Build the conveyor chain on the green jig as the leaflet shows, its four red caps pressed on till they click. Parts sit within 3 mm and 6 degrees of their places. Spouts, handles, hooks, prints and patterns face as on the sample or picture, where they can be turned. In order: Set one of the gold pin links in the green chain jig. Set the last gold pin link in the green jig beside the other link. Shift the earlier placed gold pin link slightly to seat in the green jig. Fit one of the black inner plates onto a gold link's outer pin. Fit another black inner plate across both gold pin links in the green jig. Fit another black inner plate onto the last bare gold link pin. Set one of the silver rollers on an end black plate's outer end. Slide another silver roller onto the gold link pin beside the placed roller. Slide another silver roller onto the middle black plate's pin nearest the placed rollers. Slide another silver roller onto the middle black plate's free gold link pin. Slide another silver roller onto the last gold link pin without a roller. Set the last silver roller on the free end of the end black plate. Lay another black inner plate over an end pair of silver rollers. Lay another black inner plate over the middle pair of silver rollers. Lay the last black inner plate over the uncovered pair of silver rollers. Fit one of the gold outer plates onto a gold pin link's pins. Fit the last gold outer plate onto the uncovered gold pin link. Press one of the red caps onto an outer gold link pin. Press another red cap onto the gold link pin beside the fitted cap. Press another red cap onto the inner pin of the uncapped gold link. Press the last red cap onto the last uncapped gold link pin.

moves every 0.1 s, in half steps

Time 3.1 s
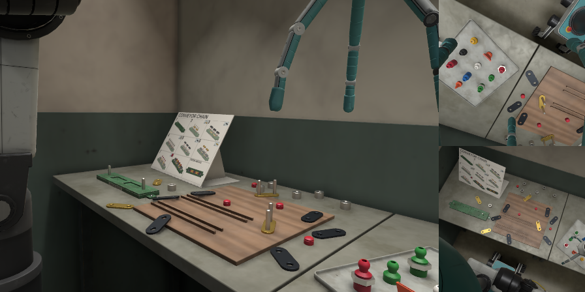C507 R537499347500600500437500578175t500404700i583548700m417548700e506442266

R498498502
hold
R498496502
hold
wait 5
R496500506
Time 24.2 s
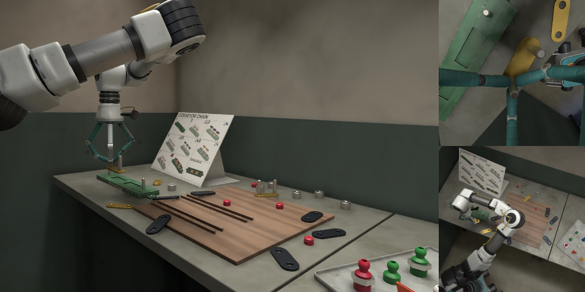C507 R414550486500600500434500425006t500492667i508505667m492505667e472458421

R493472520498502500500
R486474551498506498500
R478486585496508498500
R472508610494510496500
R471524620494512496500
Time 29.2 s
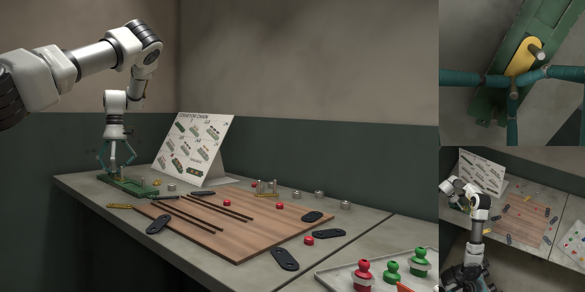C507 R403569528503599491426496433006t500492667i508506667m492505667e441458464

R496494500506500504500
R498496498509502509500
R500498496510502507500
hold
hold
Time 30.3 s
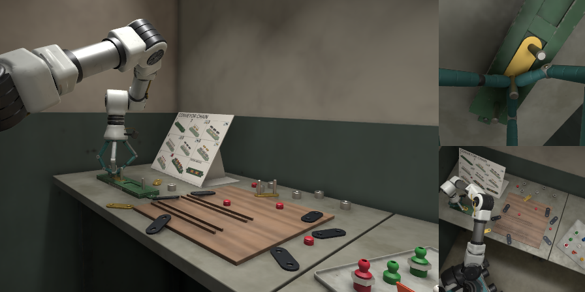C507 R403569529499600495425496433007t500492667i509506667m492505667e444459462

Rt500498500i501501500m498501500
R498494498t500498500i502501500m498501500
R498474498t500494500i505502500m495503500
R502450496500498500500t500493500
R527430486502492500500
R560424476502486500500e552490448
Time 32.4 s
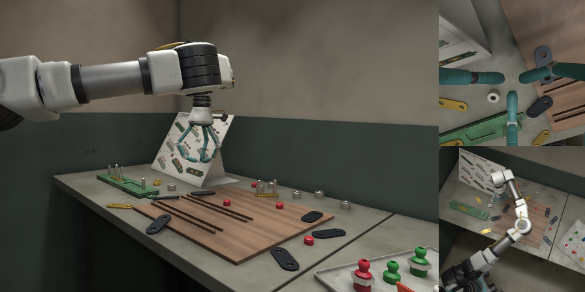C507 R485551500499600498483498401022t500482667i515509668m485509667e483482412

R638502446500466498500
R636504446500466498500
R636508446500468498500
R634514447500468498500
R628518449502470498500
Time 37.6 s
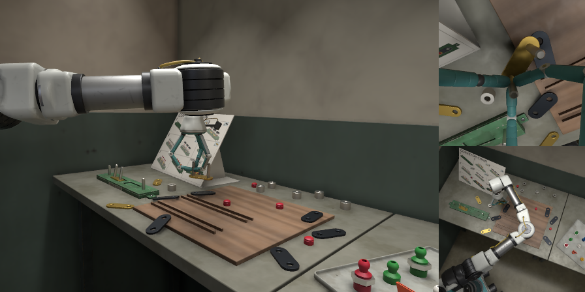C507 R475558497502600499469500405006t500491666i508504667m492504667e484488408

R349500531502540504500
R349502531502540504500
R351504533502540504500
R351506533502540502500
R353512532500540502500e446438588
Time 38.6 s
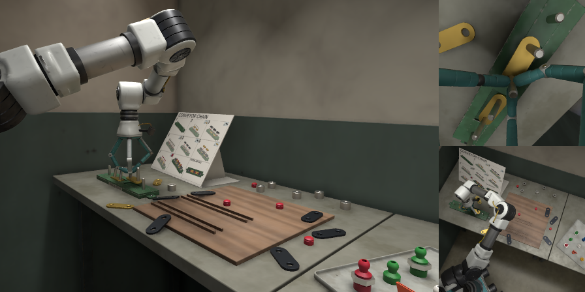C507 R422564509501600499427500431006t500491667i508504667m492505667e465459438

R486504501
hold
hold
R498498498
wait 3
R500498498
hold
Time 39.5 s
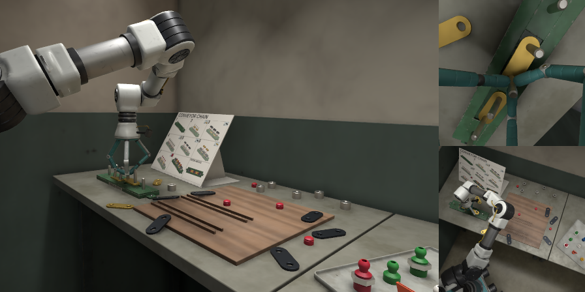C507 R420565510500600499426499432006t500491667i508504667m492505667e465460439

hold
R498496498498500498500
R498496498496502498500
R498498498492502497500
R498502498490502497500
R500504500
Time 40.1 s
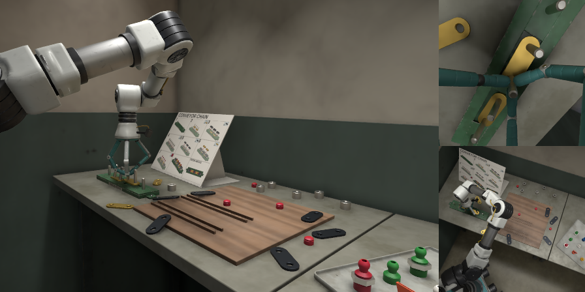C507 R420566509501600496426498433006t500491667i508504667m492505667e463459442

R500504500494500498500
R498506498496500498500
R498506496
R498508498
R498508498
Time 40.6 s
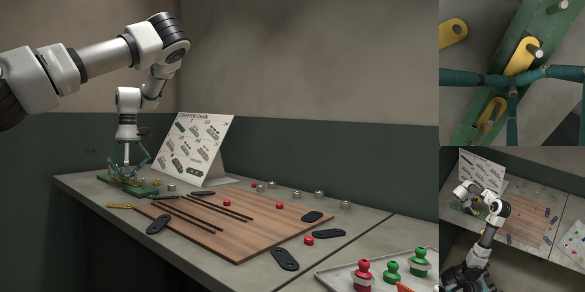C507 R421568509502600493426497433006t500491667i508504667m492505667e462459444

R498506498
hold
hold
hold
R498496498
hold
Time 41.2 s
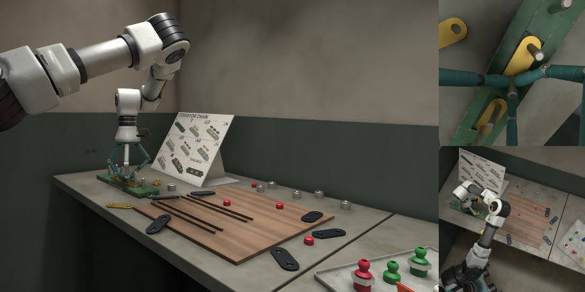C507 R420569509502600493426497433006t500491667i508504667m492505667e461459444

R500496498504500504500
R500496498508500507500
R500498496508500507500
R498498496506500504500
hold
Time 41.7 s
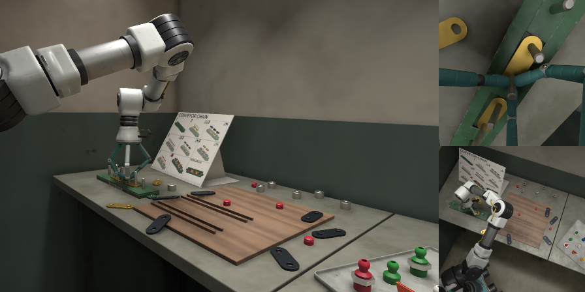C507 R420569510499600496426497433006t500491667i508504667m492505667e464461442

hold
hold
R498498500t500505497i492497496
R498498502
R496498504
hold
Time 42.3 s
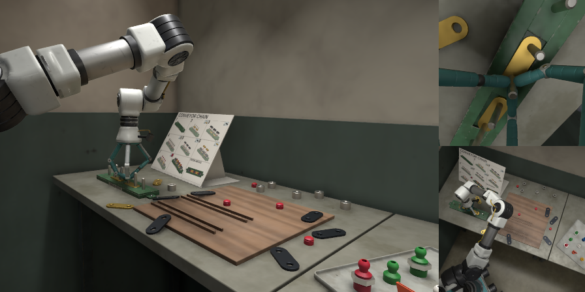C507 R420569510499600497426497433006t500491666i508505667m492505667e464461442

hold
hold
Rt500502499i496498498m504498498
R498498498t500499500i499500500m500500501
Ri501500500m499500500
Rt500498500i501501500m498501500
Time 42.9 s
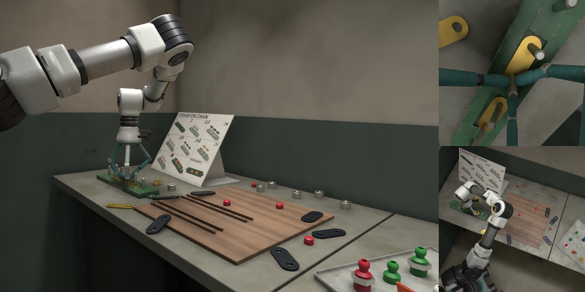C507 R420569510498600497426497433008t500490666i510505668m491506668e464461442

Rt500498500i501501500
Rt500497500i502502500m498502500
Rt500495501i506503500m495503500
R498498498t500495501i505503500
hold
R498488498
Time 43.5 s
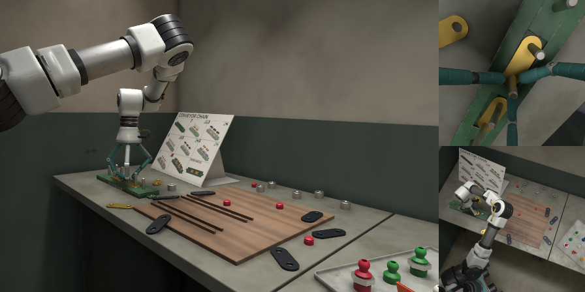C507 R420569510499600497426497433021t500484667i515509668m486509667e464461442

R498472498m499500500
R492446503500500502500
R483420513498502504500
R466412534496502506500
R446426558491504509500
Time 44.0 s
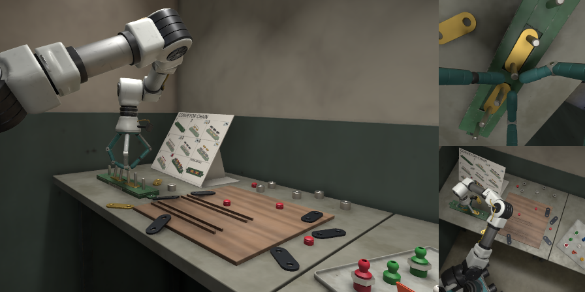C507 R418559512497600496425495434022t500483667i515509668m485509668e462457441

R428454577487504513500
R422486587485506515500e429522597
R430508577489504515500
R450526553493504512500
R470526528
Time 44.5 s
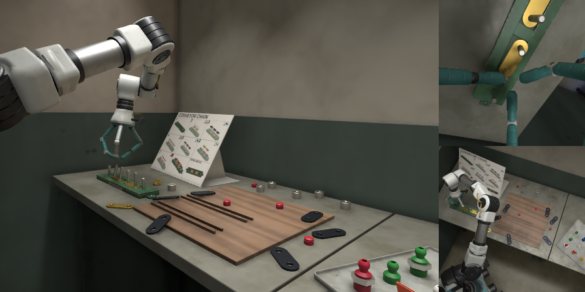C507 R404555527488598487424482437022t500483667i515509668m485509668e449459457

R485518511
hold
R498500498500500500500
R498498498
hold
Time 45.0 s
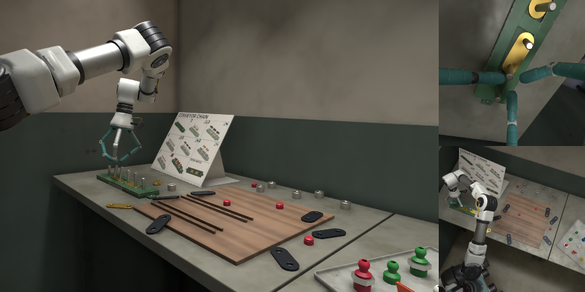C507 R403558529486598487424481437022t500483667i515509668m485509668e448461460

hold
hold
hold
R498496496
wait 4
R496508498500500502500
R496522496
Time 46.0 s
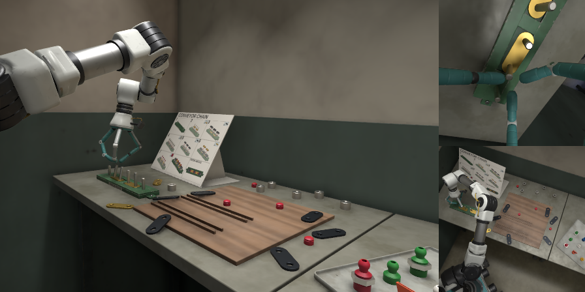C507 R402559529486598487424481437022t500483667i515509668m485509668e448461460

R494540496
R494548494
R494546494
R496534496
R496520496
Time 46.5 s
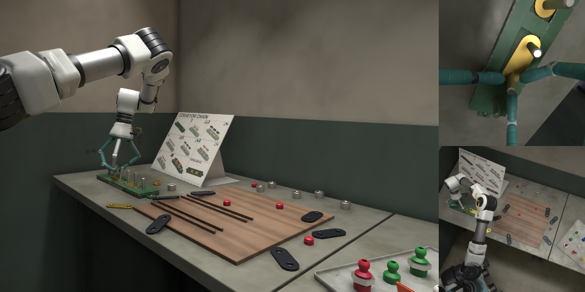C507 R402567528485598487425480437022t500483667i515509668m485509668e448464461

hold
hold
R498498498
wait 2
Rt500505500i496497500m504497500
hold
Rt500505500i496497500m504497500
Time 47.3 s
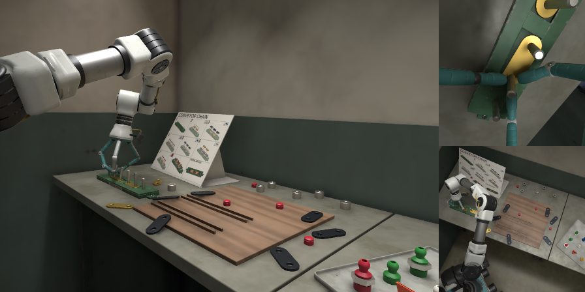C507 R402568528485598487425480437015t500487667i513507668m488507668e448464461

Rt500505500i495498500m505498500
Rt500505500i495498500m505498500
Rt500505500i495498500m504498500
Rt500501499i498499499m501499499
Rt500503497i495497496m504497496
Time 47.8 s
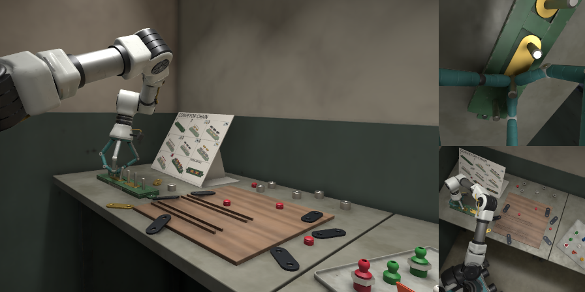C507 R402568528485598487425480437007t500491668i509506669m491505668e448464461

Rt500506495i493495494m507495494
Ri493495495
hold
Ri493496496m507496497
R498494498502500498500
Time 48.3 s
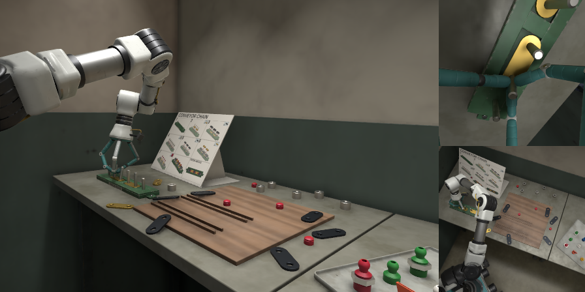C507 R402568528485598487425480437006t500492667i508505667m492505667e448464462

R498488498506498494500
R498484498511496489500
R496486498517494483500
R496488498520492479500
R496490498517492481500
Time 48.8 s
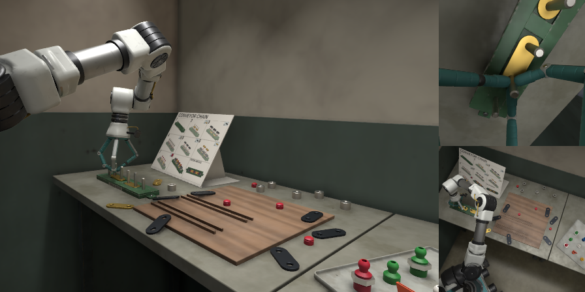C507 R402567529493600494425491434006t500492667i509505668m492505667e447460460

R496490498513494485500
hold
hold
hold
hold
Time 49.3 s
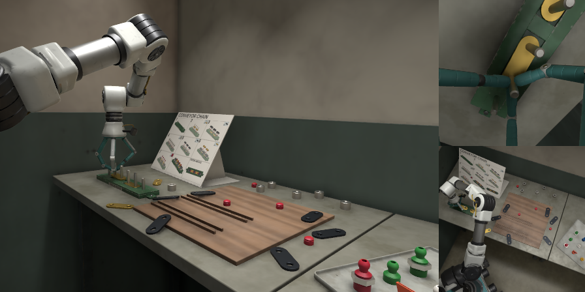C507 R402566529500600500427500432006t500492667i509505668m492505667e445456459

R498496498498500500500
R498498498496502500500
R498498498494504500500
R498498498490504499500
R498500498488506497500
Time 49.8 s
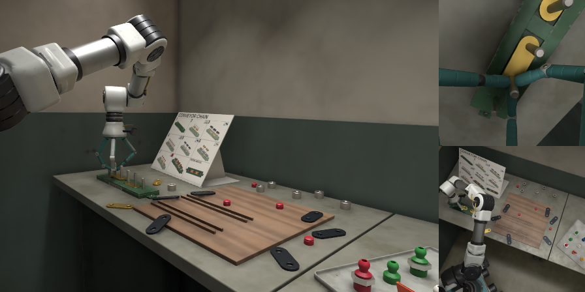C507 R402566529500600497426498433006t500492667i509505668m492505667e444457460

R500502500486506497500
R498504500
R500506498
R498508498t500505498i492495495m507497496e503520508
R498508496e504516506
